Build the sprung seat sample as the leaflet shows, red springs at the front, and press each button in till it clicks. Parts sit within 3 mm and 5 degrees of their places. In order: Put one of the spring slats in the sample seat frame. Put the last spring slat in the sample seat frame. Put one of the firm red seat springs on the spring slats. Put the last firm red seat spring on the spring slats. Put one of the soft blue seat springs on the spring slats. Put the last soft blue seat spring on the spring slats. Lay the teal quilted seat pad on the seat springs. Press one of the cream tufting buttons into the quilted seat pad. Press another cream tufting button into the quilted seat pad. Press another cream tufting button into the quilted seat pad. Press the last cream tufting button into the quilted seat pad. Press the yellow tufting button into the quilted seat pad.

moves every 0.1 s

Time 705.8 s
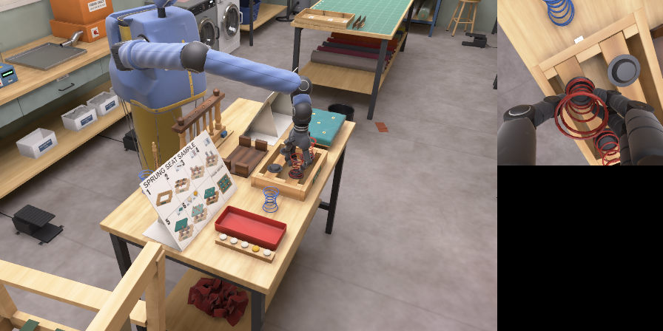C537 R553755602500600500445500583041t500467677i515531678m485531678e448643631

Rt500498500i500502500m500502500
Rt500497500i500503500m500503500
R500500501t500497500i500504500m500504500
Rt500493500i500508500m500508500
Rt500485500i500515500m500515500
Rt500486500i500514500m500515500
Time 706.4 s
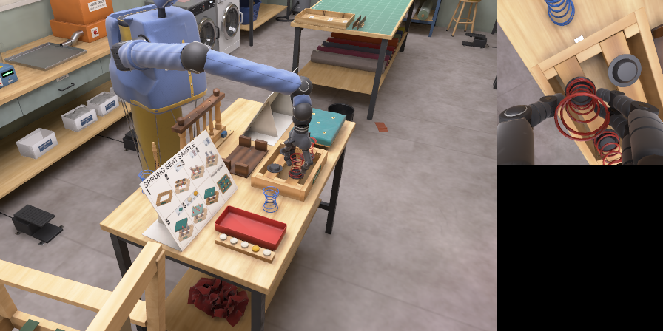C537 R553755602500600500445500583057t500459677i515540678m485539678e448643630

hold
hold
hold
hold
R499493502
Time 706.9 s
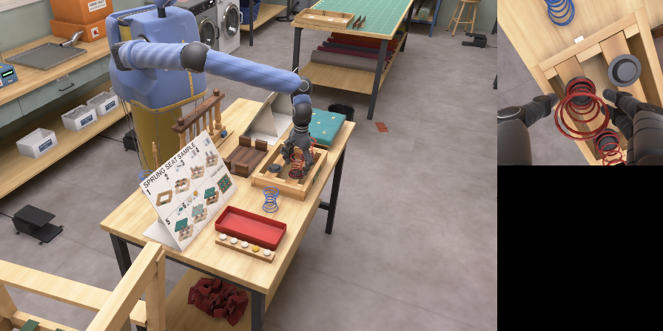C537 R553755602500600500445500583077t500450677i515549678m485549678e448643630

R499483502
R500471501
R500462501
R494464495500501500500
R485475484500503501500
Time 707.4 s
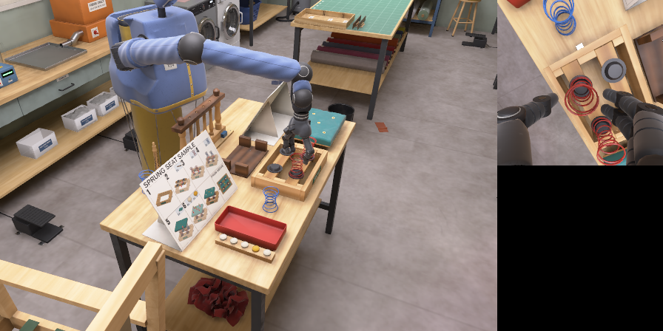C537 R551739600500600500446500584077t500450677i515549678m485549678e446635632

R474490469500505501500
R466505458500506500500
R461513453500506500500e476509475
R461514453500506500500e478510478
R464511458500506500500
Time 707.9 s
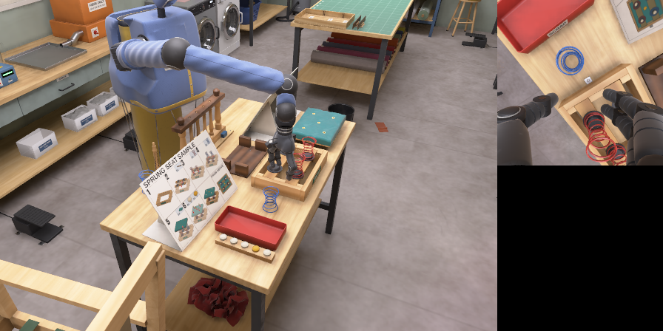C537 R532743575500600501455500589077t500450677i515549678m485549678e432635620

R467510462499505500500
R475510472499503500500
R485511484500502500500
R494508493
R498503499
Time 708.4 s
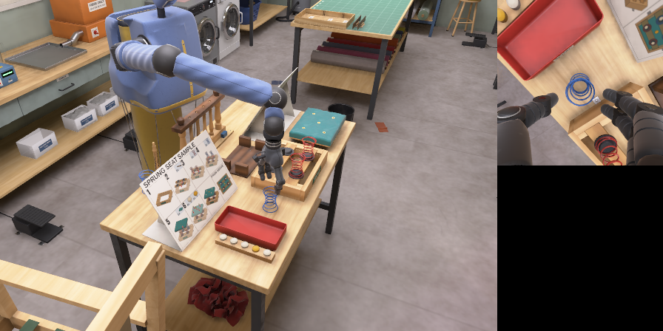C537 R522749564500600501459500591077t500450677i515549678m485549678e424640613

R500500502499500501500
hold
hold
R499511500
R500524499
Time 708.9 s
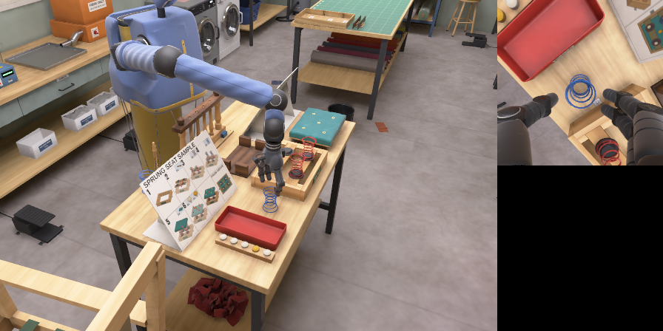C537 R522753564500600500459500591077t500450677i515549678m485549678e425641613

R500535500
R500537501t500504500i500496500m500496500
R500532502t500512500i500488500m500488500
R500522502
R499510502t500512500i500488500m500488500
